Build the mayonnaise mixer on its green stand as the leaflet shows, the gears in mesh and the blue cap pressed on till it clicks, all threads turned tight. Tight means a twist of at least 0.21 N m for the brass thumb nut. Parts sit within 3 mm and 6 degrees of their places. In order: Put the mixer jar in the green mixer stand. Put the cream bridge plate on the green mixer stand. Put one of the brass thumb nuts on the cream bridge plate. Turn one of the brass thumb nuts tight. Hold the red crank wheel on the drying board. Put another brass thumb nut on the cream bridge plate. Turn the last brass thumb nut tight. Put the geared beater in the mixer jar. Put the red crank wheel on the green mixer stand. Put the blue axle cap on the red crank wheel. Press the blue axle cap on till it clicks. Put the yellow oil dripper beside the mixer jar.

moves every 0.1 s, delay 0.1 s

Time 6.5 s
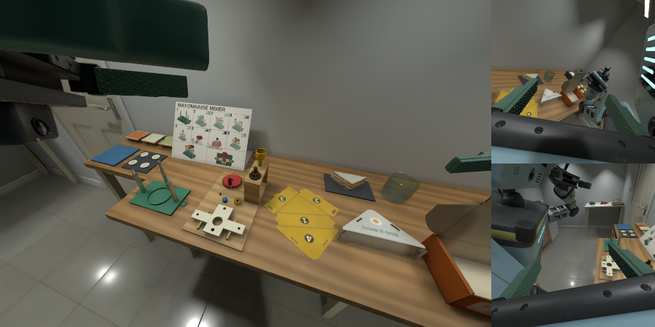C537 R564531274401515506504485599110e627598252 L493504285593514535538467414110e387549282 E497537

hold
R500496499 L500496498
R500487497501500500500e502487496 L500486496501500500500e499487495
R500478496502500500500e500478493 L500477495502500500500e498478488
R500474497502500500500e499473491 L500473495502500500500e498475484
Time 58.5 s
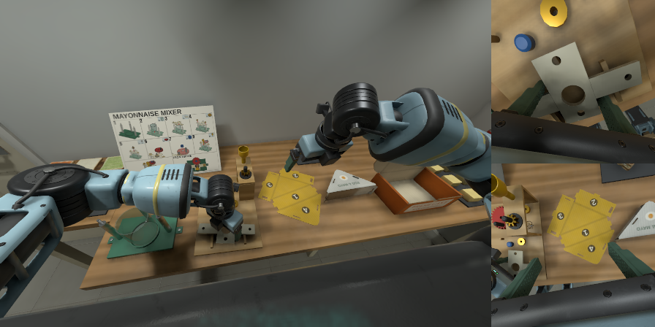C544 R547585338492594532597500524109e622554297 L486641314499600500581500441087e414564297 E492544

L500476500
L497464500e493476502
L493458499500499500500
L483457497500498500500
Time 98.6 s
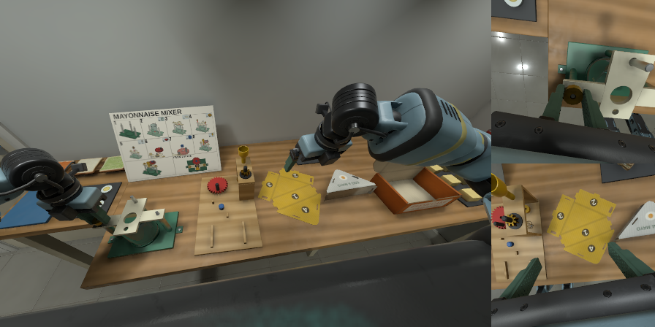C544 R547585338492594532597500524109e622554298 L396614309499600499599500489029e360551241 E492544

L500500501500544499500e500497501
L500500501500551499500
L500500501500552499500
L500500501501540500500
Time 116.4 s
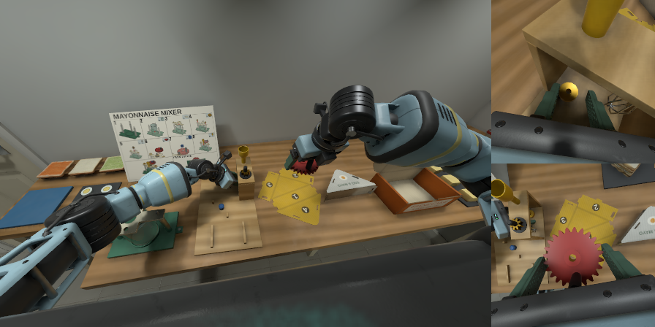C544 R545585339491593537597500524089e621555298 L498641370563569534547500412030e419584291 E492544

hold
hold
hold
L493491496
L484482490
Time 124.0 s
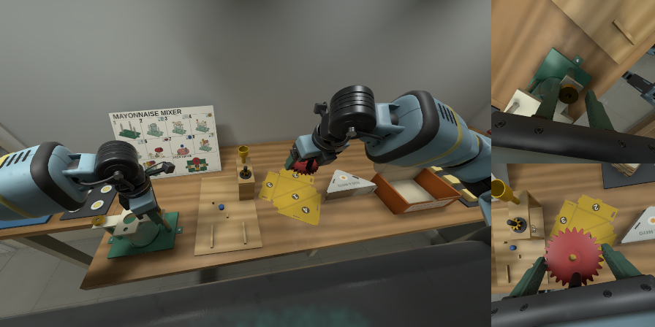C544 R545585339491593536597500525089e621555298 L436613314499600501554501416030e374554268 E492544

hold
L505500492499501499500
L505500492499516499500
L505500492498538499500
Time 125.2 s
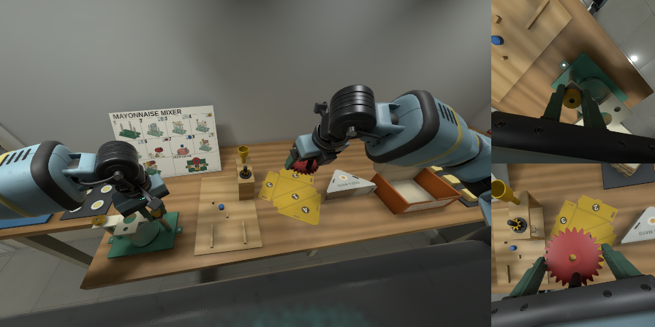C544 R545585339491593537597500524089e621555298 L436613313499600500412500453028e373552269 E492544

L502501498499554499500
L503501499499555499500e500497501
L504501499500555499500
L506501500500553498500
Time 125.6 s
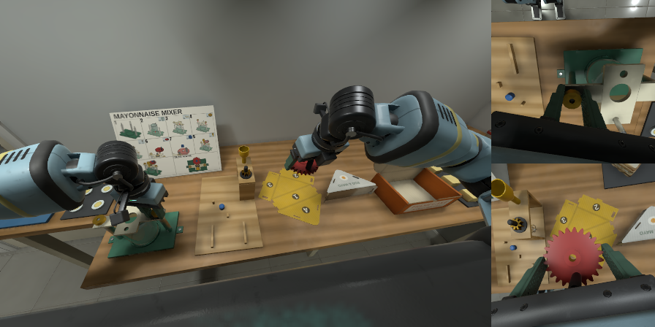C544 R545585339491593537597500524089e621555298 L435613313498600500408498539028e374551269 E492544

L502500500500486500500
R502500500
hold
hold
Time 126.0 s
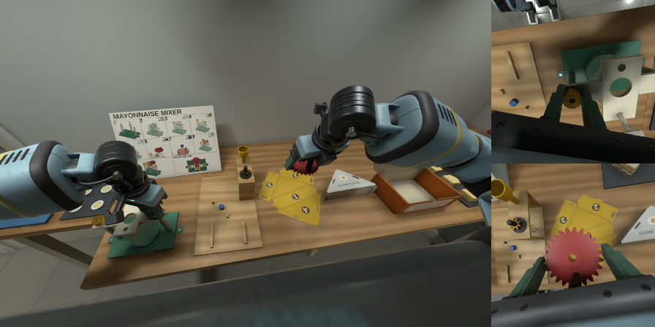C544 R545585339491593537597500524089e621555298 L435613313498600500402498518028e373552269 E492544

hold
L500500500500500500500
hold
hold
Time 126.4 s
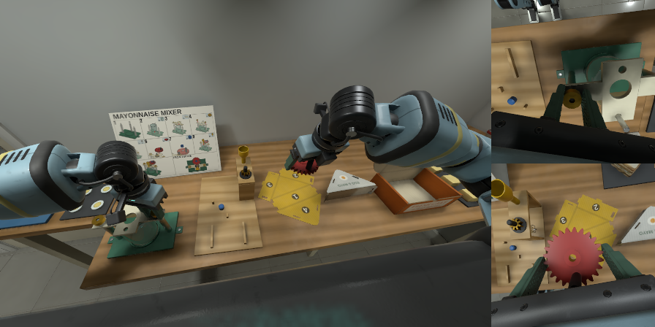C544 R545585339491593537597500524089e621555298 L435613313498600500402498518028e373552269 E492544

hold
L500500500500500500514
hold
hold
hold
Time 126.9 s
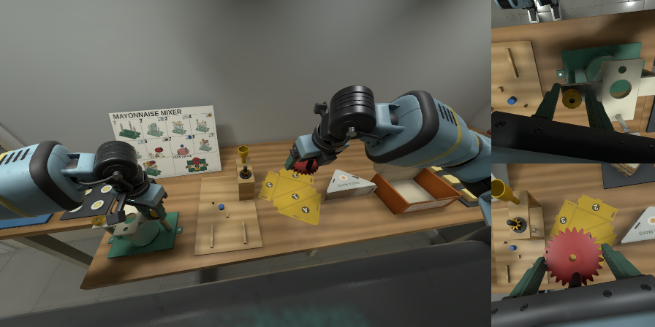C544 R545585339491593537597500524089e621555298 L435613313498600499402498518042e373552269 E492544

L500500500500497500500
L501500500500479500500
L501500499501459500500
L501500499501450500500
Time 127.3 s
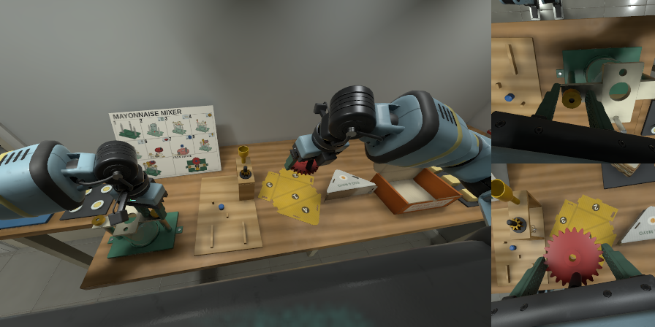C544 R545585339491593537597500524089e621555298 L435613313498600499400498496042e373552269 E492544

L500499500501448500500
L500500500501448500500e500500500
L500500500501448500500
L500500500501448500500
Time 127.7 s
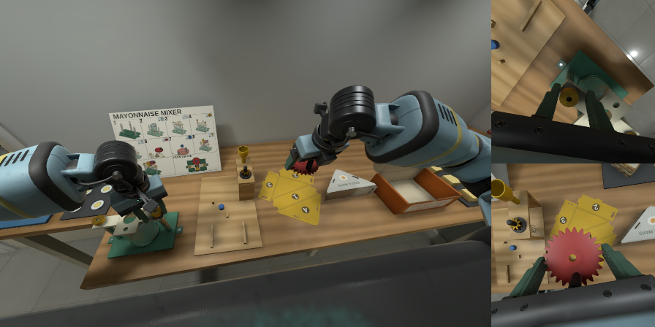C544 R545585339491593537597500524089e621555298 L435613312498600500431499427042e373553268 E492544

L499500500501447500500
L499500499500447500500
L499500499500448501500e500500500
L499500499500448501500
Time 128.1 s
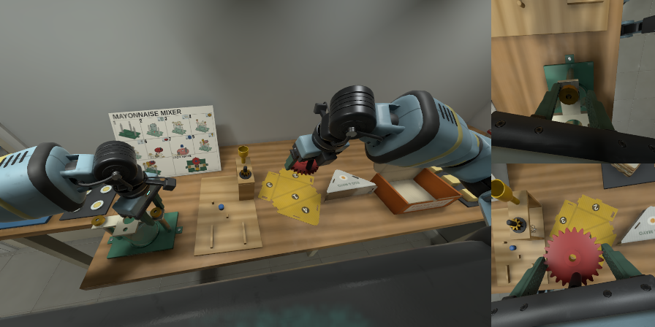C544 R545585339491593537597500525089e621555298 L436613313499600500504500400043e373554268 E492544

L499500498500448500500
L500501498500448500500
L500500500501448501500e500501501
L500500501501448501500
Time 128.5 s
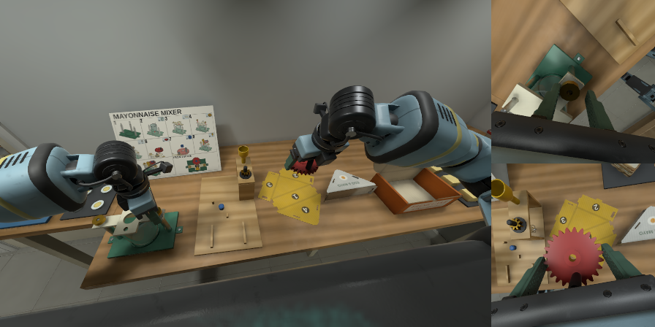C544 R545585339491593537597500524089e621555298 L435613313499600499573501431042e373555268 E492544

L500500500501448500500
L500500499501447500500
L500500500500448500500e501500500
L500500500500448500500
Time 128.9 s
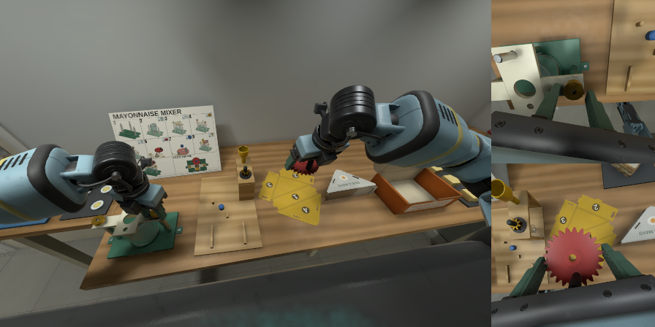C544 R545585339491593537597500524089e621555298 L435613312499600500600501503042e373556268 E492544

L500500500501448501500
L500501500501448501500
L500500501501448500500
L500499500501448500500e500501500
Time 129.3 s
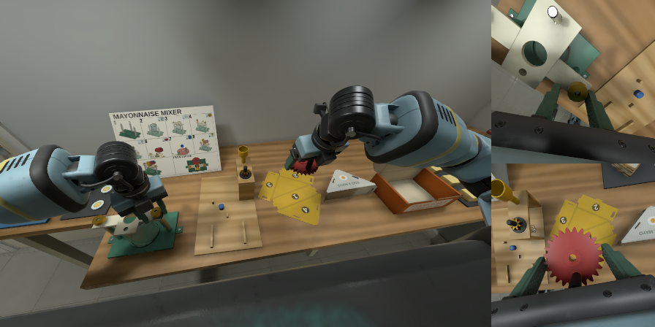C544 R545585339491593537597500524089e621555298 L435613313498600500568501573042e373558268 E492544

L500500499500452500500
L499500499500469500500
hold
L499500499
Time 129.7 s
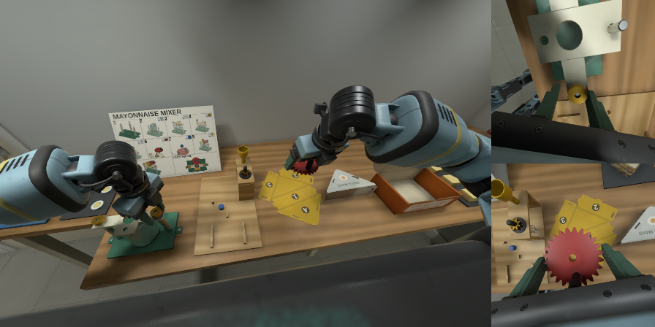C544 R545585339491593537597500525089e621555298 L435613313499600500519500598042e373558267 E492544

L500500499499500500483
hold
hold
L499500493499501501500
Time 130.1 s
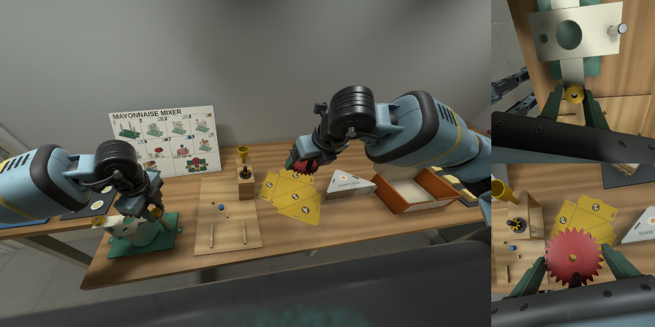C544 R545585339491593536597500524089e621555297 L436613314499600500518500598030e373558267 E492544

L498500493499502501500
L499500493498508500494
L499500493498515500500
L499500493498518501500
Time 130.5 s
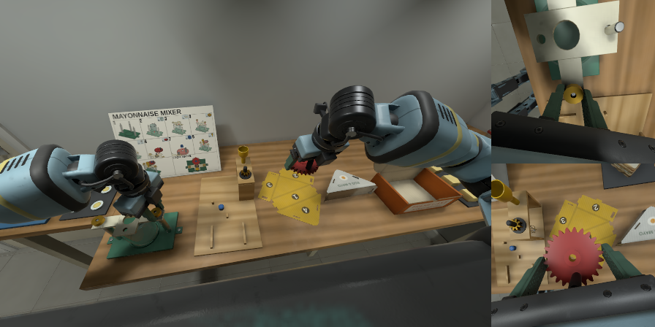C544 R545585339491593536597500524089e621555298 L436613314499600501525499597030e373558267 E492544

L499500493498519501500
L499500493498519500500
L498500493498521500500
L497500494498533501500e499495500
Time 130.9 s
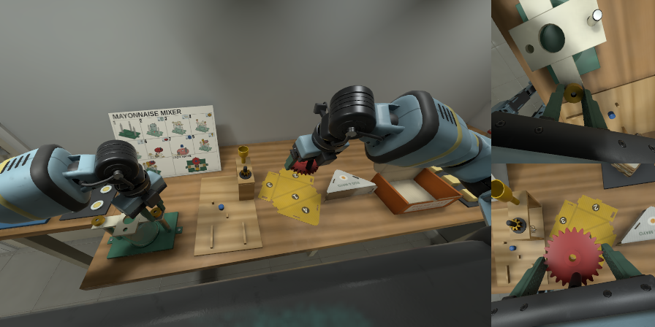C544 R545585339491593536597500524089e621555298 L436613313499600501554500584028e373558268 E492544

L496501495498546501500e499494500
L496501495498552501500e499496500
L497501496498554501500e499497500
L498501496498553501500e500497500
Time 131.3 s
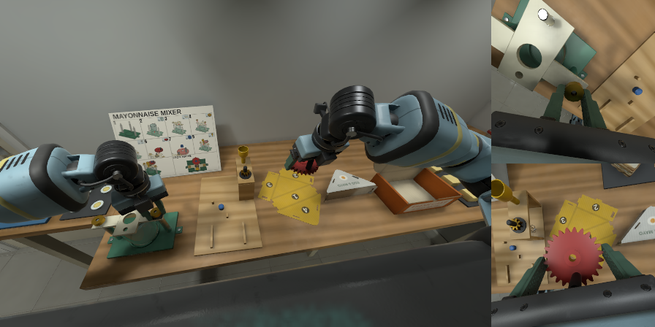C544 R545585339491593536597500524089e621555298 L436613313499600500596501527028e373556268 E492544

L498501497498553500500e500497500
L499501497499554500500
L500501497499554500500
L501501497498555500500
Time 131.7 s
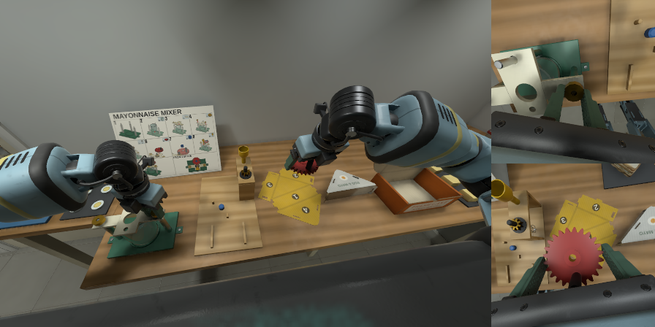C544 R545585339491593536597500524089e621555298 L435613313498600501592502460028e373555268 E492544

L502501497498553500500
L503501496498540499500
L504501496498527499500
L504501495499521499500e500496501
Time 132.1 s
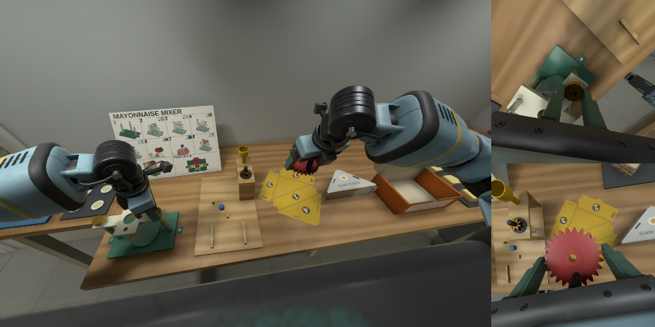C544 R545585339491593536597500524089e621555298 L435613313498600500549501413028e373555268 E492544

L504501495499520499500
L505501494498519499500
L505500494498522499500
L505501494498535499500
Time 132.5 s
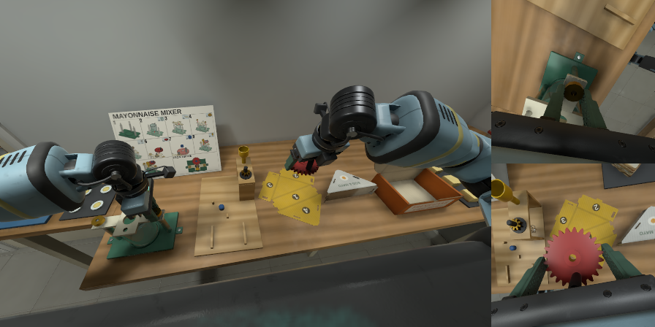C544 R545585339491593536597500524089e621555298 L435613313498600501520502402028e373554267 E492544

L505501493497545499500
L505500492497538499500
L504501492497527499500
L502501492498521500500
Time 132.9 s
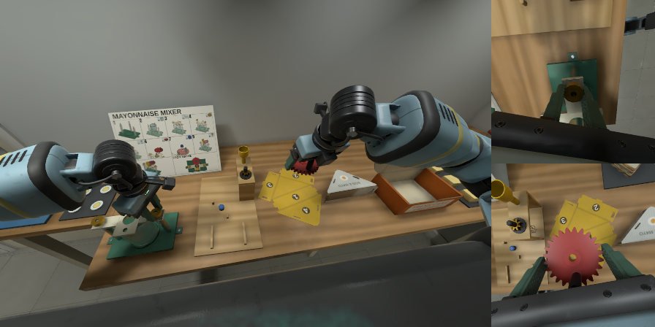C544 R545585339491593536597500524089e621555297 L435613314498600501472501404028e373554267 E492544

L502501492498519500500
L501501492497519500500
L501501492497521500500e500496500
L500501492498534500500
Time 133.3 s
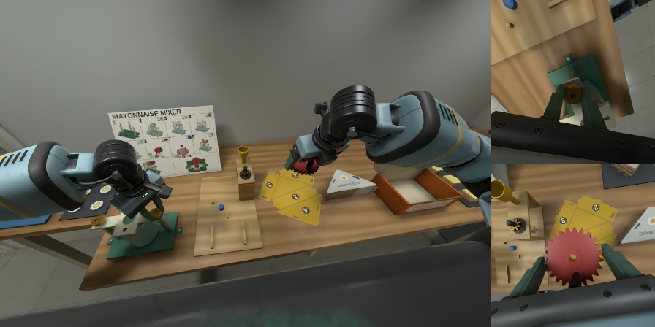C544 R545585339491593536597500524089e621555298 L435613314499600501444500417028e373553268 E492544

L500501492497547500500
L499501493497552501500
L499501494498554501500
L498501495498554500500e500496500
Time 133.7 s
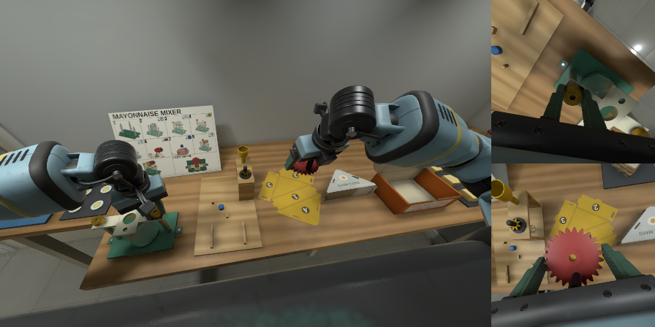C544 R545585339491593537597500524089e621555298 L436613313499600501403499476028e373553268 E492544

L499501496498554500500e500495500
L499501497498554501500e501497501
L500501497498551501500
L501501497499533500500
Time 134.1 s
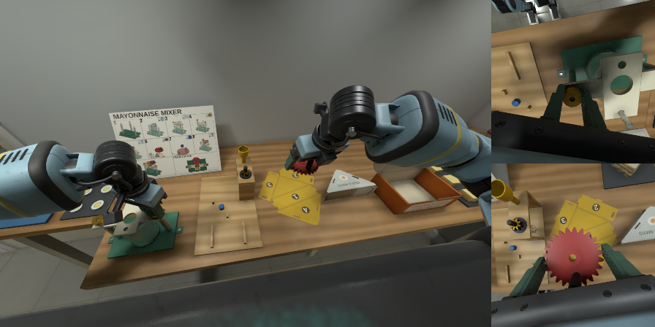C544 R545585339491593537597500524089e621555298 L435613313498600500410498543028e373552269 E492544

hold
hold
L503501496499502500500
L500500499500500500500
hold
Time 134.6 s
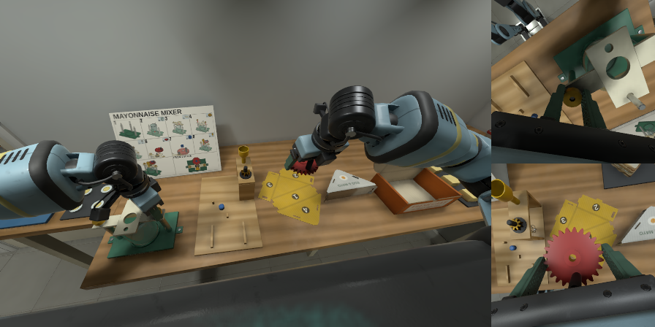C544 R545585339491593537597500524089e621555298 L435613313498600501419498559028e373552268 E492544

hold
hold
L500500500500500500500
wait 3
L500500500500500500514
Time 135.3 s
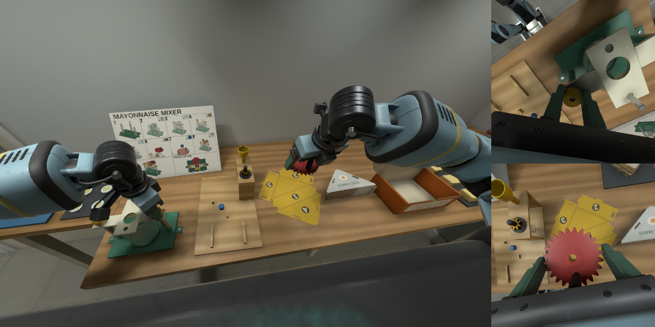C544 R545585339491593537597500524089e621555298 L435613314498600501419498558028e373552268 E492544

hold
hold
hold
hold
L501500499499488500500
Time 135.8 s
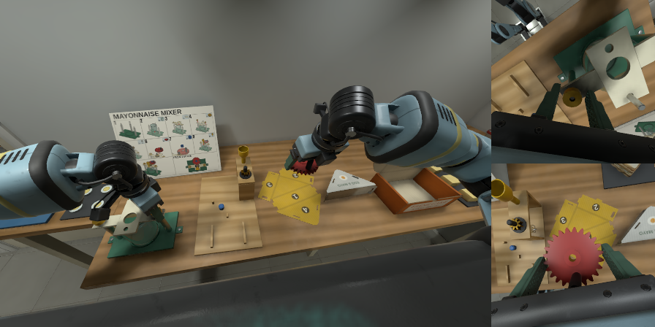C544 R545585339491593537597500524089e621555298 L435613314498600501419498558042e373552268 E492544

L502500497499467500500
L502501497500452500500
L501501499501448500500
L501500500501446500500
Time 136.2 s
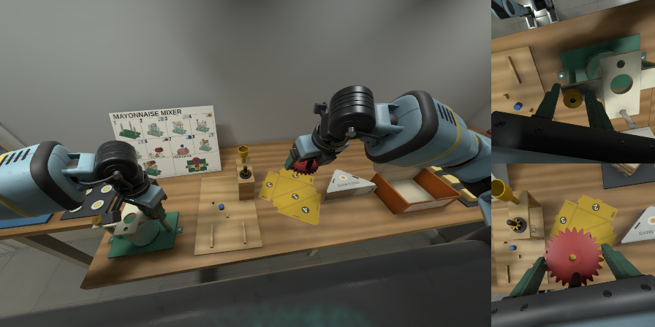C544 R545585339491593537597500524089e621555298 L435614313498600499400498510042e373553269 E492544

L500500500501446500500e500500500
L500500500501447500500
L500500500501447500500
L500500500500447500500
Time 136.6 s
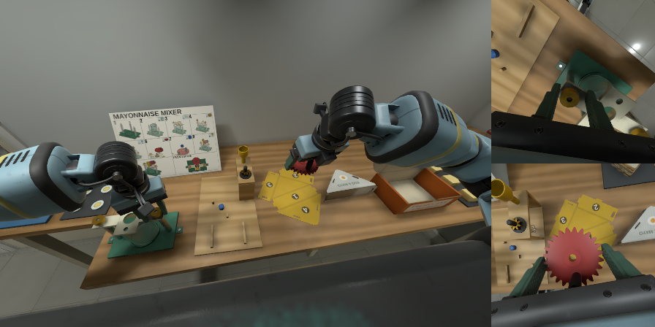C544 R545585339491593537597500524089e621555298 L435614313499600500424499435042e373554268 E492544

L500500500500446500500
L500500500500446501500e501500501
L500500499501447501500
L499500499501447501500
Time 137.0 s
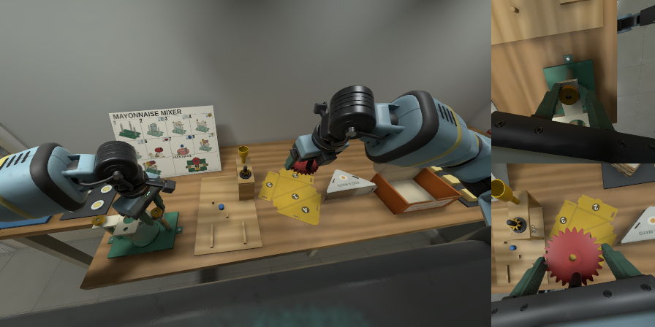C544 R545585339491593537597500524089e621555298 L435614313498600499494499400042e373555268 E492544

L499500499500446500500
L500500499500447500500
L500500499501447501500e500500500
L500500500501447501500
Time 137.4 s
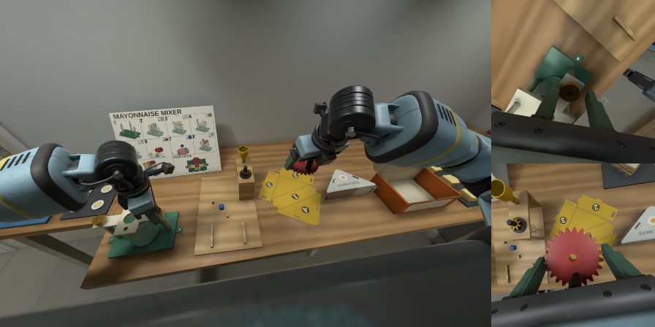C544 R545585339491593537597500524089e621555298 L435614313499600499568500427042e373556268 E492544

L500500500501447500500
L500501500501447500500
L500500500501446500500e500501500
L500500500501447500500
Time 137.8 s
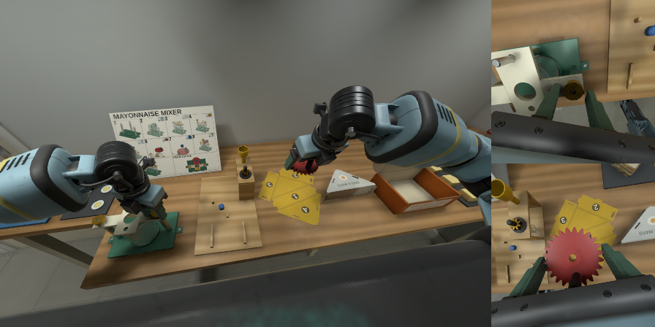C544 R545585339491593537597500524089e621555298 L435614313499600500600501499042e373557268 E492544

L500500500500447501500
L500500500500446501500
L500500500501447500500
L500500500501447500500e500501499
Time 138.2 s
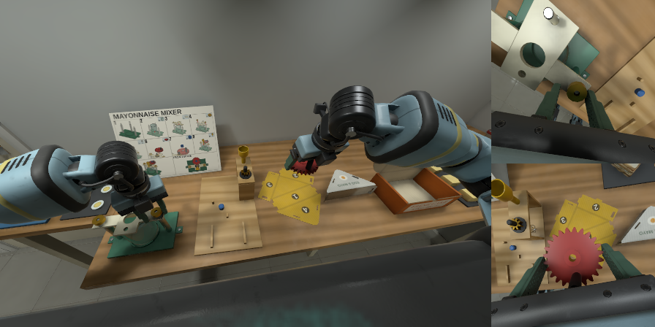C544 R545585339491593537597500524089e621555298 L435614313498600499570502571042e373559268 E492544

L500500500501447500500
L500500500500460500500
L500500499500482500500
hold
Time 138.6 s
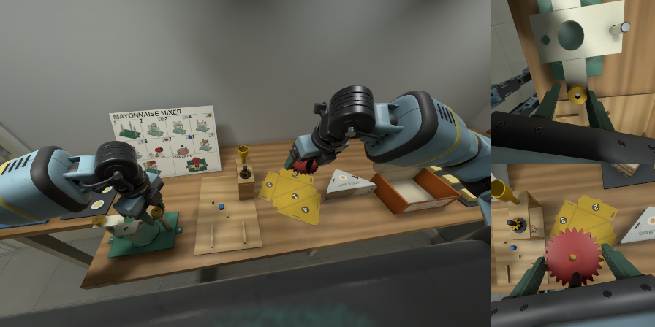C544 R545585339491593537597500524089e621555298 L435614313499600500513500599042e373560268 E492544

L499500499499500501483
hold
L500500497499501500500
hold
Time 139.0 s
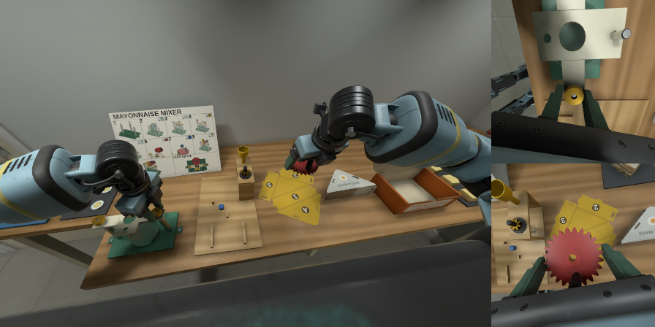C544 R545585339491593536597500524089e621555298 L435614314498600500511500599028e374559267 E492544

hold
L501500493498515500500
L501500493498536500506
L501500493498550500500e499495500
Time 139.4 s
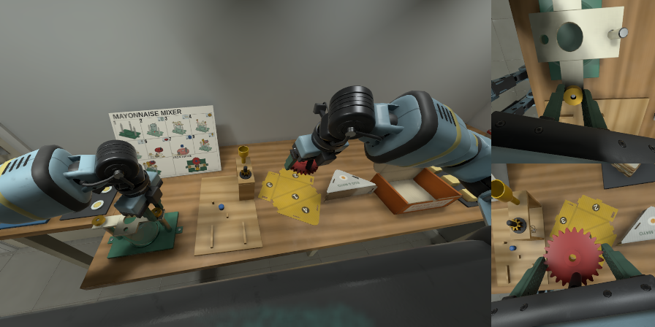C544 R545585339491593536597500524089e621555298 L435614314498600501527500596029e374559267 E492544

L501501492497554500500e499495501
L500501493497546500500e499497500
L499501493498532500500
L498501495498522501506
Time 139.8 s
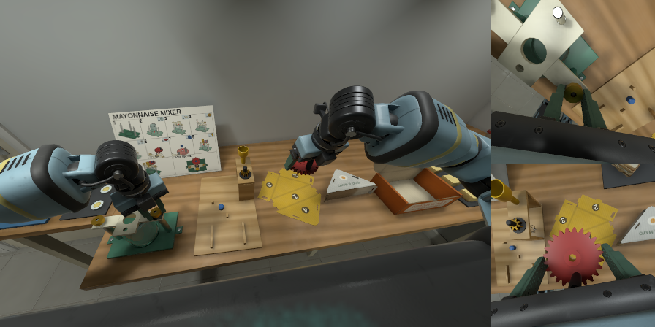C544 R545585339491593537597500524089e621555298 L436613314499600501582500557028e373558268 E492544

L498501496498519501500
L498501496499518501500
L498501496499518501500
L498501496498528500500
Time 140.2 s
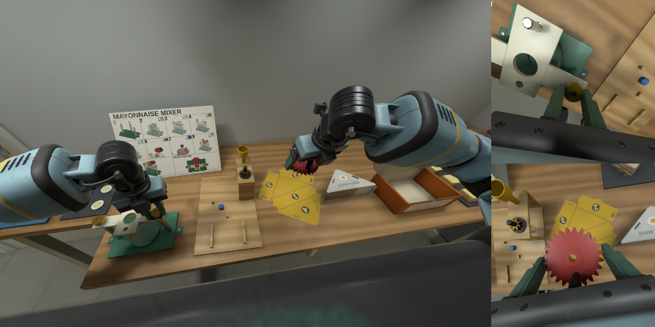C544 R545585339491593537597500524089e621555298 L436614313499600501594501533028e373558268 E492544

L499501496498543500500
L499501497499552500500
L500501497499554500500e500495501
L501501497498555500500
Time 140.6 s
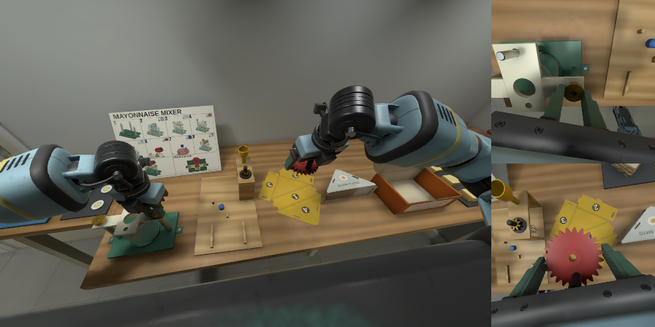C544 R545585339491593537597500524089e621555298 L435614313499600500596501471028e373556268 E492544

L502501497498556500500
L503501497498546500500
L503501496499531499500
L504501495499523499500
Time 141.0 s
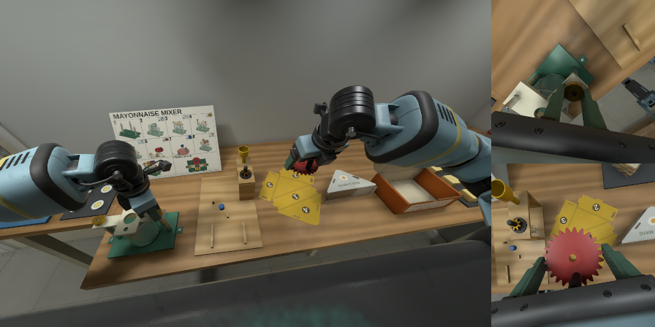C544 R545585339491593536597500524089e621555298 L435614314497600500555502416028e373556268 E492544

L504501495498520499500
L504501495498520499500
L505501494498520499500
L505501494498529499500e501496501
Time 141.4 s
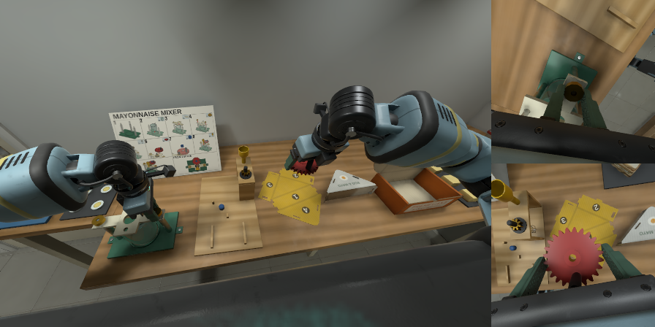C544 R545585339491593536597500524089e621555298 L435614314498600501529502404028e373556268 E492544

L505501494498544499500e500495501
L505501493497552499500e500497501
L504501492497555499500e500499501
L503501492497556500500e500498501
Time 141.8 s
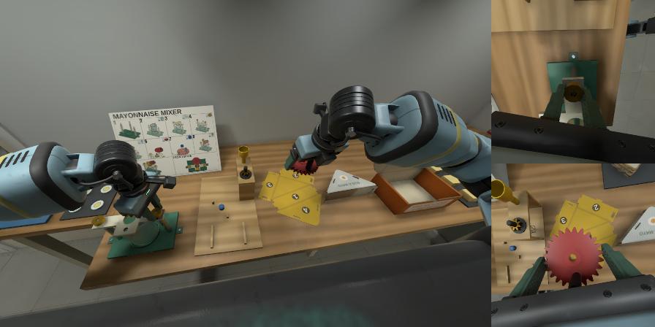C544 R545585339491593536597500524089e621555298 L435613314499600501458501409028e373554268 E492544

L501501492497555500500e500498500
L500501493497555500500e500498500
L499501494498554500500e500498500
L499501495498555501500e500498500
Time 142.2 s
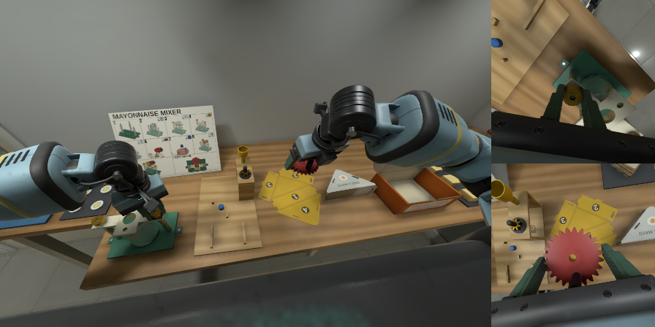C544 R545585339491593537597500524089e621555298 L436614314499600501409500459028e373553268 E492544

L499501496498555501500e500498500
L499501497498555501500e501497501
L500500497498555500500
L501500497499542500500
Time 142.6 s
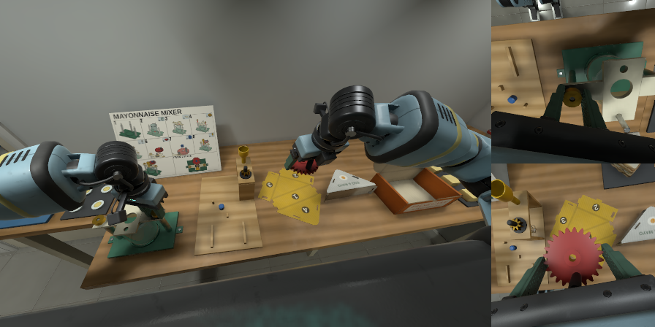C544 R545585339491593537597500524089e621555298 L435614313498600500407498537028e373552269 E492544

L502500497499519500500
hold
hold
L501500499500500500500
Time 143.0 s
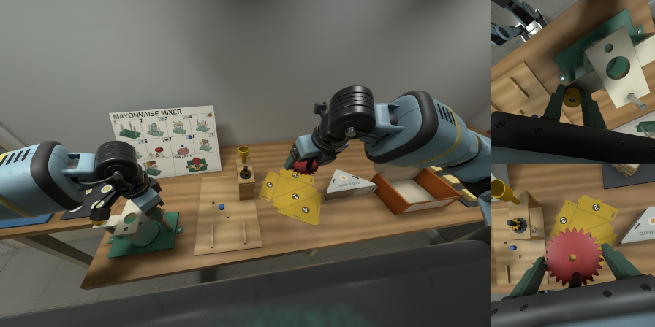C544 R545585339491593537597500524089e621555298 L435614313498600500420498560028e373552269 E492544

hold
hold
hold
L500500500500500500500
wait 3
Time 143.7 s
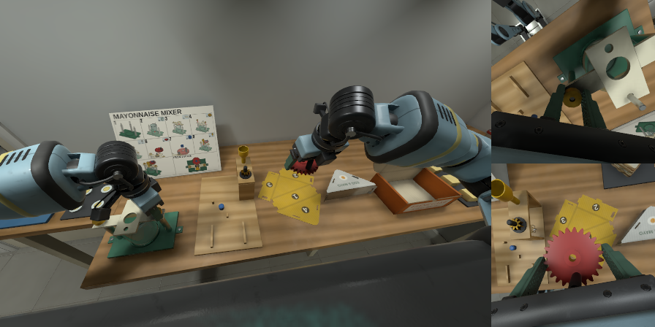C544 R545585339491593537597500524089e621555298 L435614314498600500419498559028e373552269 E492544

L500500500500500500514
hold
hold
hold
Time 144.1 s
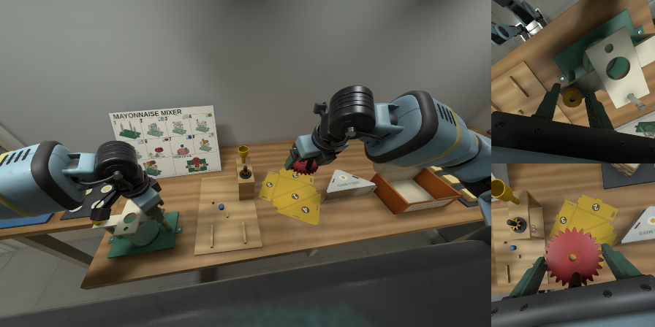C544 R545585339491593537597500524089e621555298 L435614314498600500419498559042e373552269 E492544

hold
L501500499500486499500
L503500497500465499500
L503500497500451500500
L501500499500447500500
